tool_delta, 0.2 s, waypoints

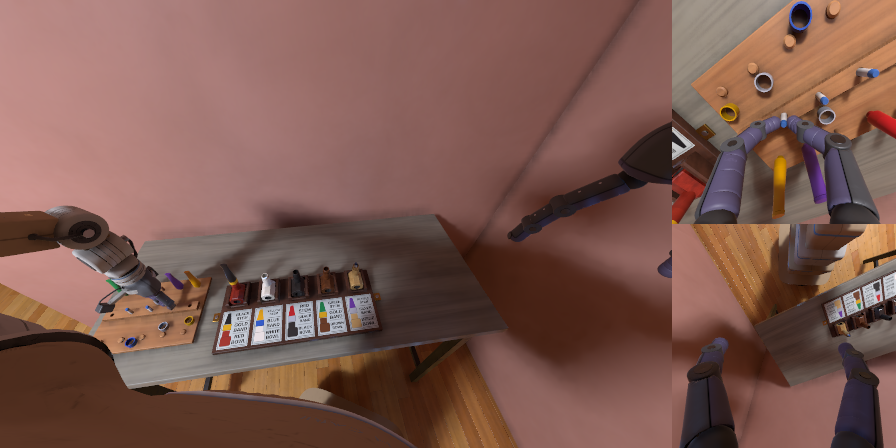R 296 203 162, 0 100 0, -94 0 34, 126, tips 0 -74 146, 0 74 147. L -475 603 283, 0 100 0, -92 0 38, 5, tips 0 11 146, 0 -11 147. Base. Head 20 45. Camera 651, 0 71 70, 100 0 0

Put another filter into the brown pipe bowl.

R500500500i500500500 L500501492500500501495t500491496i500512494 B500500500
